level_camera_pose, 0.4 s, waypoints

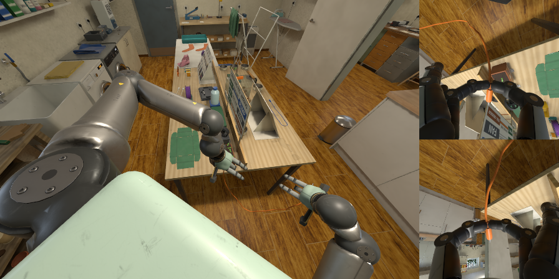R 393 576 187, 35 82 45, -82 3 58, 1, tips 0 -13 129, 23 93 136, 0 6 131, -23 93 136. L 71 574 305, 28 95 17, -88 18 44, 0, tips 0 12 129, 23 -86 141, 0 -6 131, -23 -86 141. Base. Camera 836, 0 78 63, 100 0 0
R598644297535582545418503558001t500500500i500500500m500500500r500500500 L518644326528595517412518544000t500500500i500500500m500500500r500500500 B500500500

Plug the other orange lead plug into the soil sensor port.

R599644297535582545418503558000t500504498m500494497 L518644327527595517412518544000t500495498i500501501m500507496 B428599465
